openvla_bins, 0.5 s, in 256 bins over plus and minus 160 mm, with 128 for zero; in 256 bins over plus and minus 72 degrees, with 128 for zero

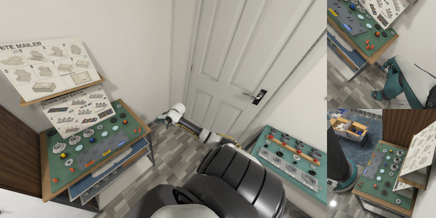R -9 119 808, 0 74 67, -82 -38 43, 46, tips 15 5 125, 15 88 126, 6 44 74, -10 40 66, -21 39 60. Base. Head -43 42. Camera 754, 0 -74 -67

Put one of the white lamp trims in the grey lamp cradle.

127 128 130 128 128 128 122 128 128 128 128 128 128 128 128 128 128 128 128 128 128 128 172 109 148 128 128
